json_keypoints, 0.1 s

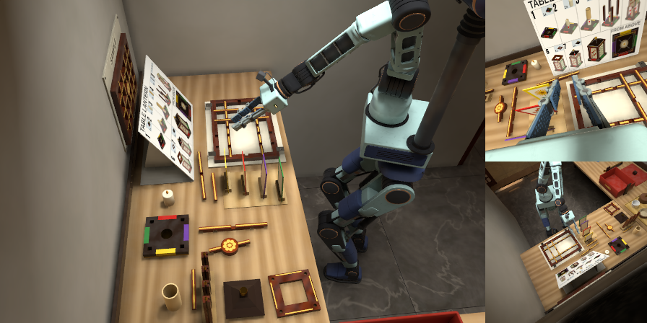R 525 199 205, 72 27 -65, 34 -94 -1, 30. Base. Camera 248 1215 1173, 17 -65 -74, -97 -25 0
{"arm": {"points": [438.9, 167.3, 282.8, 516.1, 222.9, 205.5, 533.4, 175.5, 205.1]}, "base": [0.0, 0.0, 0.000]}

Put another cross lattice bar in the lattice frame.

{"arm": {"points": [438.9, 167.5, 282.8, 516.2, 223.0, 205.4, 533.4, 175.6, 205.0]}, "base": [-8.0, 34.6, -0.001]}
